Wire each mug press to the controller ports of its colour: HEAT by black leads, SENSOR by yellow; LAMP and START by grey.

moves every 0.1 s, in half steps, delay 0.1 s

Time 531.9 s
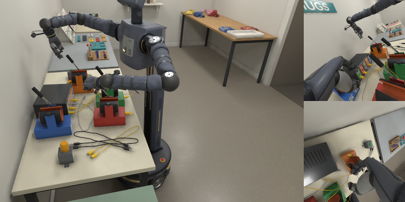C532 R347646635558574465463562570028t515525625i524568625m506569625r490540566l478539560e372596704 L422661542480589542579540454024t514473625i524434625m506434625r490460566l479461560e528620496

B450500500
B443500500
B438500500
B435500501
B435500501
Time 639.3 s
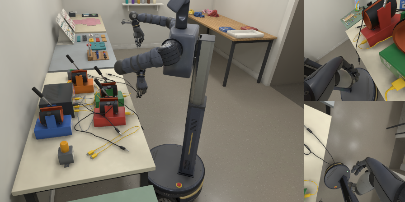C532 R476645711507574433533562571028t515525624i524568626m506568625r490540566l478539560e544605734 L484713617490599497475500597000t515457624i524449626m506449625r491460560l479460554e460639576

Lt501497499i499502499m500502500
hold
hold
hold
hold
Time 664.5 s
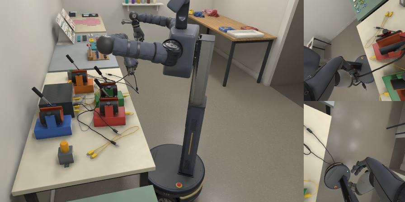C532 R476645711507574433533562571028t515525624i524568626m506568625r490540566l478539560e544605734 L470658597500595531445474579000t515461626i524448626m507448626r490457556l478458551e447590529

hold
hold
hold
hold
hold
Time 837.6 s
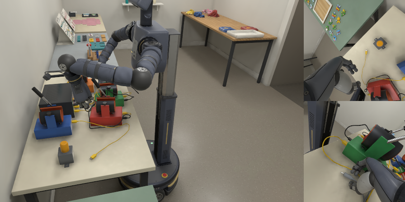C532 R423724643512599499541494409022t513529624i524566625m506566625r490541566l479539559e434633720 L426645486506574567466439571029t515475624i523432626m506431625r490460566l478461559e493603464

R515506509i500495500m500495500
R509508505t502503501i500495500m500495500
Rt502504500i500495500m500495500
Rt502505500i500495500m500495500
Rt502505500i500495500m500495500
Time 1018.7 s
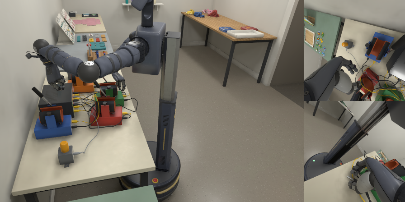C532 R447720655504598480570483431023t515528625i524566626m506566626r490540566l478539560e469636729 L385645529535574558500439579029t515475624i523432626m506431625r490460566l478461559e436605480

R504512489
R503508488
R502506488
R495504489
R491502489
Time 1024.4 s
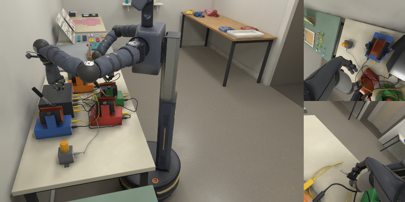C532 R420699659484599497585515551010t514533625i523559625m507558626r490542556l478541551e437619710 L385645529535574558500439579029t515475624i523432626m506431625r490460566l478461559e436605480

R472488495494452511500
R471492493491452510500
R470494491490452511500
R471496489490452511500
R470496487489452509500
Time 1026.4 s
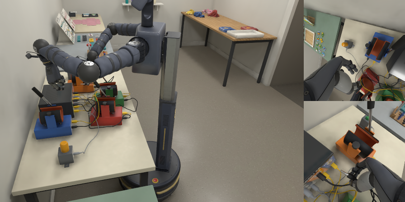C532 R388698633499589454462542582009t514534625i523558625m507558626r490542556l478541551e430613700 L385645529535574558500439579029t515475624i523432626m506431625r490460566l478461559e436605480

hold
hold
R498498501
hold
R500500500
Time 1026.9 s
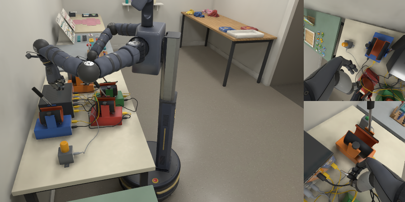C532 R387698633498589454462542583009t514534625i523558625m507558626r490542556l478541551e430613700 L385645529535574558500439579029t515475624i523432626m506431625r490460566l478461559e436605480

hold
R491500495504504498500
R473502483512510497500
R463514475518514497500
R465532474521516498500
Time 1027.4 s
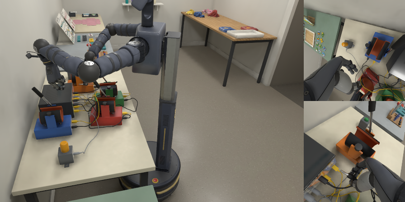C532 R383699630497592461468536588009t514534625i523558625m507558626r490542556l478541551e426614692 L385645529535574558500439579029t515475624i523432626m506431625r490460566l478461559e436605480

R467540479519514498500
R468534488513508499500
R476520495506504499500
R487508499
R491500500
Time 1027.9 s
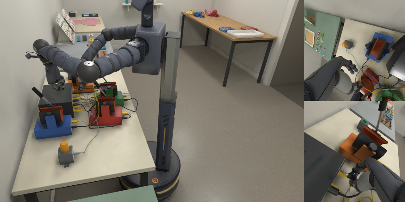C532 R376706627496596471475528593009t514534625i523558625m507558626r490542556l478541551e422619679 L385645529535574558500439579029t515475624i523432626m506431625r490460566l478461559e436605480

R490500498
R492500497
R495498498
hold
hold
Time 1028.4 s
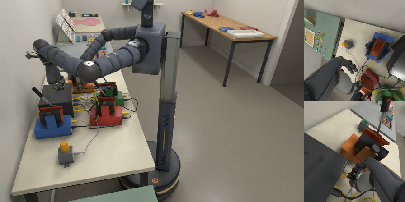C532 R374706627496595471475528593009t514534625i523558625m507558626r490542556l478541551e422619678 L385645529535574558500439579029t515475624i523432626m506431625r490460566l478461559e436605480

hold
R500500500
hold
hold
R495500498
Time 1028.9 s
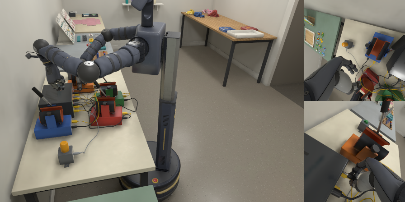C532 R374706627496595471475528593009t514534625i523558625m507558626r490542556l478541551e422619678 L385645529535574558500439579029t515475624i523432626m506431625r490460566l478461559e436605480

R488500497t504531487i498485495m498485493r500501500
R485498496t505532486i498484494m498485492
R485498496
R482498495t506532485
R480498494498502501500
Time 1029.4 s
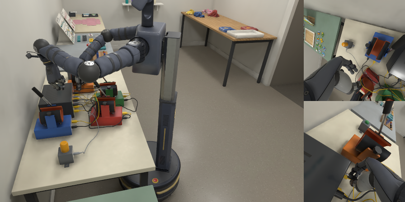C532 R372706626497596471476528593008t512534624i524558626m504558626r490543556l478541551e422620675 L385645529534574558500439579029t515475624i523432626m506431625r490460566l478461559e436605480

R477498492499504503500
R479498492501504502500
R475496493
R473496492499502503500t510531486i496483492m501483491
R475496493
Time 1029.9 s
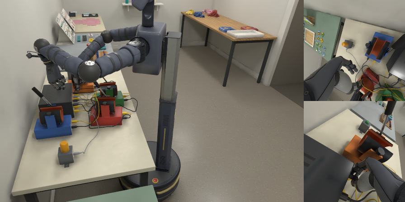C532 R369707625496596471478528594007t508536623i524558626m504558626r490543556l478541551e421621673 L385645529534574558500439579029t515475624i523432626m506431625r490460566l478461559e436605480

Rt513529487i496483492
hold
R489488500499500503500t512526489i497483493m501488494
hold
R491488500
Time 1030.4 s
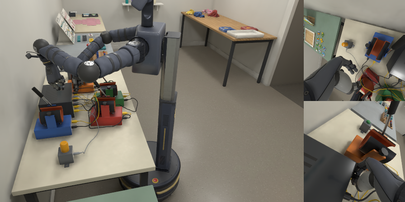C532 R367708624496595470479528594001t511540623i523557625m505554624r490543556l478541551e421622671 L385645529535574558500439579029t515475624i523432626m506431625r490460566l478461559e436605480

hold
R494488501501498502500t505513495i498490496m500494496
R501488502501494502500t499500500i499500500m500499500
R503490503500494500500t500499500i500501500m500501500
R503490503500496500500t500498500i500502500m500502500
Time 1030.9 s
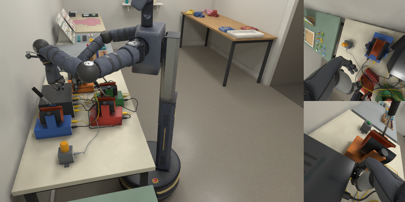C532 R367707625496595470476528593005t511538623i524560626m505557626r490543556l478541551e421621672 L384645529535574558500439579029t515475624i523432626m506431625r490460566l478461559e436605480

R505492502t500497499i500502499m499503498
R506494504t501492500i499506499m500507498r500499502l500499501
R511496504500504500500t503489500i499507499m500508498r500498504l501497503
R518496505501508497500t503491501m501507499r500499503l500498505
R529498507502514495500t502496501i500501500m501504500r500499507l500499503
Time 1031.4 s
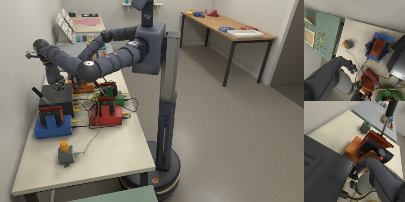C532 R369706625496595470477528593022t513529623i523567625m505566624r490541559l479539553e421620674 L385645529535574558500439579029t515475624i523432626m506431625r490460566l478461559e436605480

R537500510501520493500t501499501m501500501l500500502
R536500508502526490500t501504501i500497501m501497501r500499505l501500504
R527500508502526490500t501505500i500496500
R515500504501520493500t501505500i500495500m500495500
Rt500504500i500494500m500495500
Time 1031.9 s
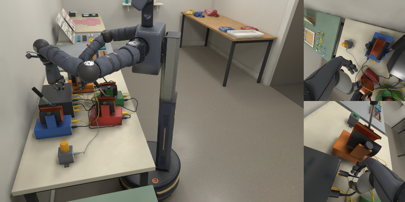C532 R377706628497596473500527596019t515531624i524564625m506565625r490540566l479539559e422621675 L385645529535574558500439579029t515475624i523432626m506431625r490460566l478461559e436605480

R499500498t500504500i500495500m500495500
R497500499t500504500i500495500m500495500
R497500499t500504500i500494500m500495500
R497500499t500504500i500495500m500494500
R494498496t500504500i500494500m500494500
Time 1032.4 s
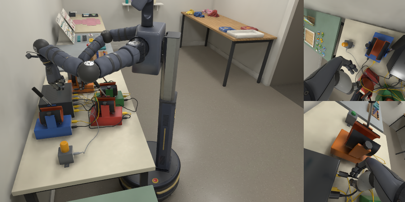C532 R377706628497596473501527596007t515536624i524557626m506559626r490540566l479539559e422621675 L385645529535574558500439579029t515475624i523432626m506431625r490460566l478461559e436605480

R489498496t500504500i500494500m500493499
R485500496t500504500i500497500m500493499
R484500494500500500500t501505500i499499499m500492499
R482500493t502507500i499499499m500497499
R479498492t503510497i498490497m499493496
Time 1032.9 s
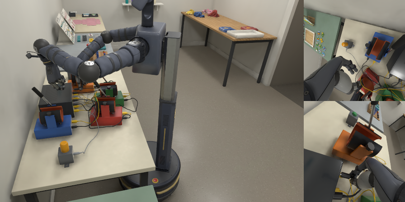C532 R375706627498596473501527596000t512539625i524554627m507554628r490540566l479539559e421621672 L385645529534574558500439579029t515475624i523432626m506431625r490460566l478461559e436605480

R476498491t505519493i497485495m498489494r500500497l500500498
R472498490t506526488i496482493m498485492l501500497
R472498490t506526489r500500497
Rr500500497l501501497
R482498493r500500497
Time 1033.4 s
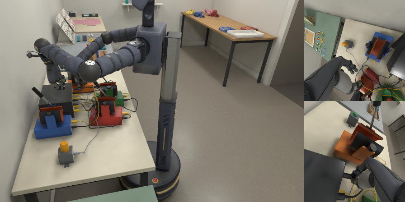C532 R373706627498596474502526596000t509541624i519554627m504553626r490540563l479539556e421622670 L386645529534574557500439579029t515475624i523432626m506431625r490460566l478461559e436605480

R487496495l500500498
R489496496r500500497l500500498
Rl500500498
hold
Rr500501498l500501498
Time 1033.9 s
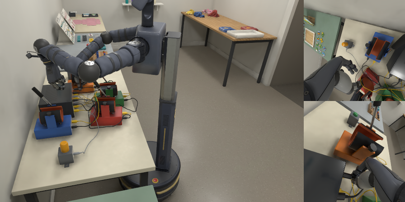C532 R373706627498596473501527596000t509542624i519554627m503553626r490540559l479540553e421622670 L385645529534574558500439579029t515475624i523432626m506431625r490460566l478461559e436605480

R489498494
R494498496t508521492i501483494m502489494r500501499l500501500
R501496497t507507497i503492497m502498497r500500503l501499502
R504496498t506492500i503505499m502509499r499502505l501499506
R504498498t504487500i501511499m500512499r500499507l500499504
R503498501t504485501i501516500m500512500
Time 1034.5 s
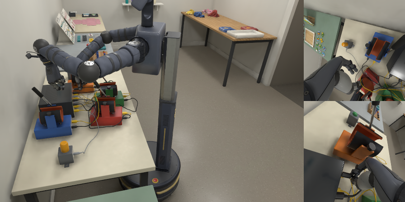C532 R374706627497596473501527596002t514539624i523556626m506557625r490542561l479540555e421622672 L385645529535574558500439579029t515475624i523432626m506431625r490460566l478461559e436605480

R504496505t501491500i501512498m500508500r500498503l500500502
R508496508t500497500i500504499m500502500r500500502
R510496509i500498499
R509496505i500497501l500500502
Rm500499500
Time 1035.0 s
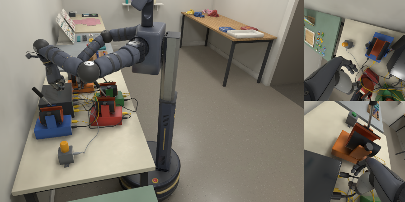C532 R375705628497596473501527596024t515528624i524567625m506566625r490540566l479539558e421621674 L385645529535574558500439579029t515475624i523432626m506431625r490460566l478461559e436605480

hold
Rt500504500i500496500m500496500
Ri500494500m500496500
Rt500504500i500494500m500495500
Rt500504500i500494500m500495500
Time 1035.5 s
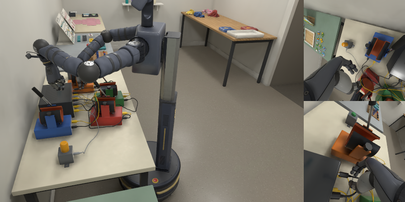C532 R376705628497596473501527596016t515531624i524562626m506563625r490540566l478539559e421621675 L385645529535574558500439579029t515475624i523432626m506431625r490460566l478461559e436605480

Rt500504500i500494500m500495500
Rt500504500i500494500m500495500
Rt500504500i500494500m500495500
Rt500504500i500493499m500494499
Rt500504500i499499499m500494499
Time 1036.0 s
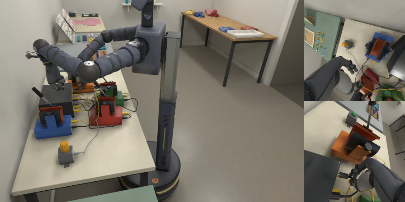C532 R376705628497596473501527596003t515537624i525553626m506556626r490540566l478539559e422621675 L385645529535574558500439579029t515475624i523432626m506431625r490460566l478461559e436605480

R501500497t500504500i499500499m500494499
Rt500506499m500494499
Rt499506500m500495499
Rm500497499
Rt500511496i499494498m499492496r500500499l501500499
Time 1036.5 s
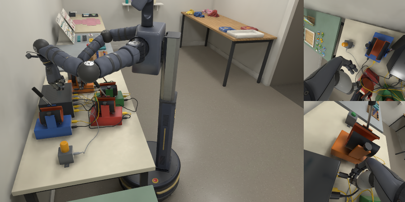C532 R376705628497596473501527596001t516539626i524555626m507555627r490540566l478539559e422620675 L385645529535574558500439579029t515475624i523432626m506431625r490460566l478461559e436605480

Rt501520492i498489496m498487493r500500497l501500497
Rt500515494i498492497m499489494
Rt500510497i499495499m500492497r500500497
R499502498r500501498l500501498
R497502499
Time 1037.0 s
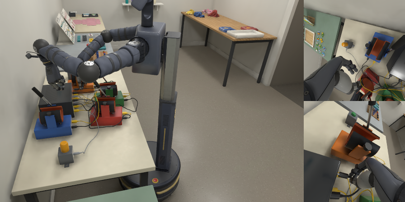C532 R376705628497596473501527596000t516539625i524553626m507554627r490540563l479539557e421620675 L385645529535574558500439579029t515475624i523432626m506431625r490460566l478461559e436605480

R497502497
Rm499493496
R495502498l500499501
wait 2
L487508515496504502500
L475518533495508504500
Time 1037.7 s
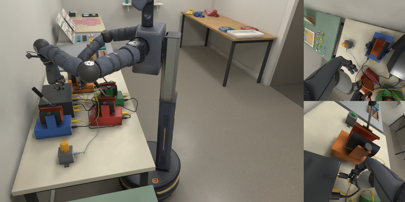C532 R376705628497596473501527596000t516539625i524553626m507553627r490541562l479540556e421621674 L385645529534574558500439579029t515475624i523432626m506431625r490460566l478461559e436605480

L468524542493512505500
R495502498 L465526546492514508500e459498531
L466526547491514508500e460490533
L466524547492512508500e460494535
L465526546493512509500e460502539
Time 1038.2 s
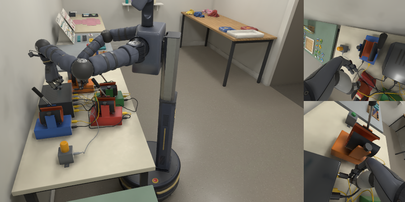C532 R376705628497596473501527596000t516539625i524553626m507553627r490541562l479540556e421620674 L377651539536580549512444582029t515475624i523432626m506431625r490460566l478461559e427605488

L463526546493512509500e464504537
L464526548493514509500
L466526547493514509500
L467526545493512509500
L465526546495512509500
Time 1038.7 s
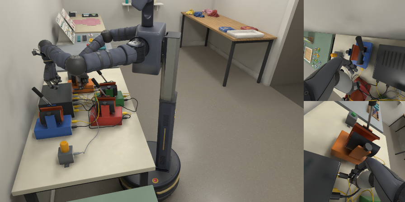C532 R376705628497596473501527596000t516539625i524553626m507553627r490541562l479540556e421621674 L367659553535586538528452583029t515475624i523432626m506431625r490460566l478461559e415606501

L465528546495512509500
L465528546496512511500
L467526545494514511500
L468526547494514511500
L466526547496512511500
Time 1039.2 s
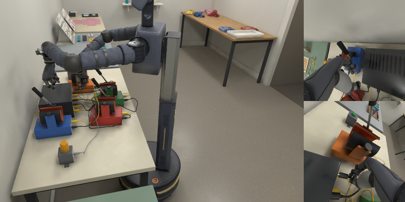C532 R376705628497596473501527596000t516539625i524553626m507553627r490541562l479540556e421621674 L359665564532590530540459582029t515475624i523432626m506431625r490460566l478461559e409608511

L465528546496512511500
L467528545496514511500
L467528545498514510500
L467528545498512510500
L467528545498512512500
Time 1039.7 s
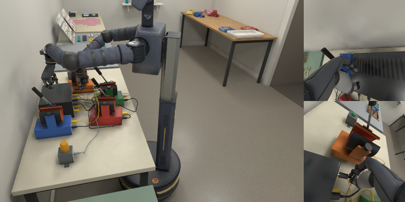C532 R376705628497596473501527596000t516539625i524553626m507553627r490541562l479540556e421621674 L350673576526594523554466577029t515475624i523432626m506431625r490460566l478461559e404611523

L467530545498512512500
L469532544498512512500
L472538541498512510500
L473540533498510510500
L482542523499506507500
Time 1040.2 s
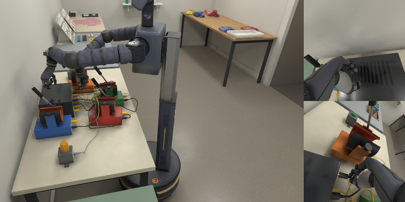C532 R376705628497596473501527596000t516539625i524553626m507553627r490541562l479540556e421621674 L342681588520596518565473571029t515475624i523432626m506431625r490460566l478461559e401615536

L490538511500504504500
L495524504
hold
hold
hold
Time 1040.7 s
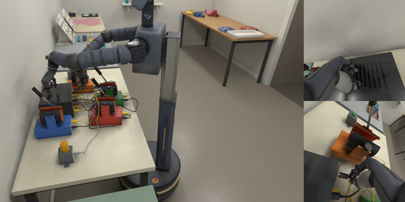C532 R376705628497596473501527596000t516539625i524553626m507553627r490541562l479540556e421621674 L339688592517597517569476569029t515475624i523432626m506431625r490460566l478461559e401618541

hold
L497500499
hold
L497502499
L497502499
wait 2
L497506499
L497512499
L499514498
